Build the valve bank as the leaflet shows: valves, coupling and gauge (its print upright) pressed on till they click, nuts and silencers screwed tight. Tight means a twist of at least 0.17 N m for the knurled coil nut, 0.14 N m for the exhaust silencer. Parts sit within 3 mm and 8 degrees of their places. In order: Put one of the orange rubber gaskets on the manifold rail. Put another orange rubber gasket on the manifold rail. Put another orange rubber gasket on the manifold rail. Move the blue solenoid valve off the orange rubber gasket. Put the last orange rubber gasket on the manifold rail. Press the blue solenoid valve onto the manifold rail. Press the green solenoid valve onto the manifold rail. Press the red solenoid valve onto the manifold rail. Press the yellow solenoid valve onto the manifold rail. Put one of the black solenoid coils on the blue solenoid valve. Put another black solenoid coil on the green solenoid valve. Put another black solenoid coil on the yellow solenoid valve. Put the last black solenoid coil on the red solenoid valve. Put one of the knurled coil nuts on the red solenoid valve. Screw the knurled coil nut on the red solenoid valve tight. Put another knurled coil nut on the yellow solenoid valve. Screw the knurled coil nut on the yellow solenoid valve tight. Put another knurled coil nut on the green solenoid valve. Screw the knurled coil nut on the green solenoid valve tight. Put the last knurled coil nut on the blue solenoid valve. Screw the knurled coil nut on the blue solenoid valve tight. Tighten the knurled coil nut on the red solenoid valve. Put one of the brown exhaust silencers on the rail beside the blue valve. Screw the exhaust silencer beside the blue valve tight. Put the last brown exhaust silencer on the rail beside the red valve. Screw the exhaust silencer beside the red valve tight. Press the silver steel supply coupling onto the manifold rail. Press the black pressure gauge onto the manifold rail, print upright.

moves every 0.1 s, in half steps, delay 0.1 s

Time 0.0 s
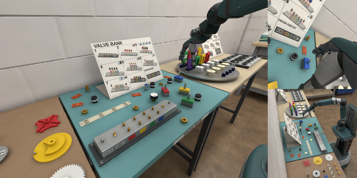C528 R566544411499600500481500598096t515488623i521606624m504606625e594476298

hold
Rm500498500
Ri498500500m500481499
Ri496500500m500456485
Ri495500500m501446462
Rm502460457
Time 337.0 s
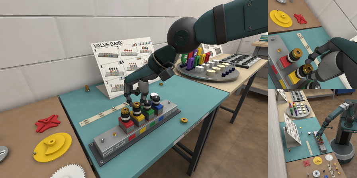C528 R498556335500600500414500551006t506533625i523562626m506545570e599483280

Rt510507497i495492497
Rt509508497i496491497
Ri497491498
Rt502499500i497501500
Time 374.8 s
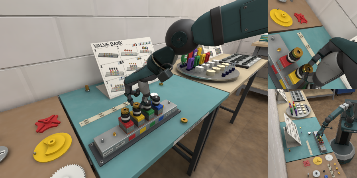C528 R498557336500600500414500551010t516528624i516562625m507544571e598484281

Rm500500497
Rm500500497
hold
Rm500500497
hold
Rm500500497
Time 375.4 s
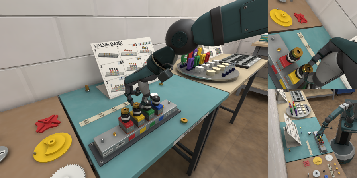C528 R498557336500600500414500551010t515528624i516562625m507544567e598484281

hold
Rm500501497
hold
hold
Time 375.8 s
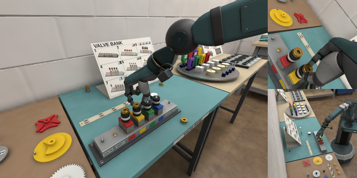C528 R498557336500600500414500551010t515528624i516562625m507545563e598484281

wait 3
Rt501508498i501492498m500500501
Rt500498500i500502500m500500502
Rt499495500i501505500m500500503
Rt495497500i505504500
Rt489501500i510500500m500500502
Rt486505500i513495500m500500502
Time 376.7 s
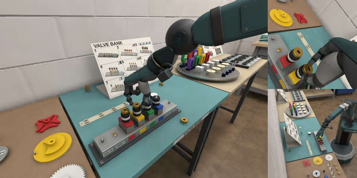C528 R497557336500600500414500551016t512525624i519566626m507545565e598484281

Rt488507500i510493500
Rt496508500i503492499m500500502
Rt505510499i497490498
Rt510512499i494488497
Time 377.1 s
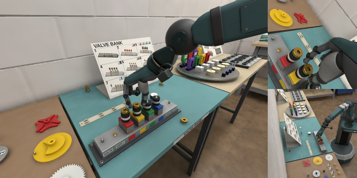C528 R497557336500600500414500551004t500532624i530558625m507545568e598484281

Rt510507500i494491498
Rt509506499
Rt509507499i494492497
Rt510507498i494492496
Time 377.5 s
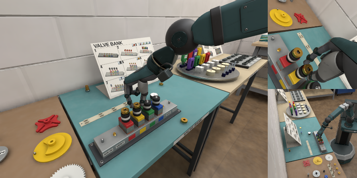C528 R497557336500600500414500551002t503534624i527557626m507545568e598484281

Rt512507498i494492496m500500501
Rt513508498i494492496
Rt514509497i495492496
Rt515509497i496491496
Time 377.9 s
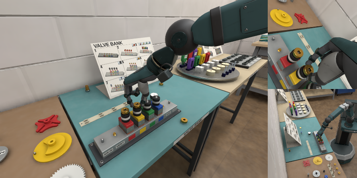C528 R497557336500600500414500551006t504531624i520559625m507545569e598484281

Ri497491497
Rt511499501i496503501
Rt511497501i497506500
Rt510495501i498506500
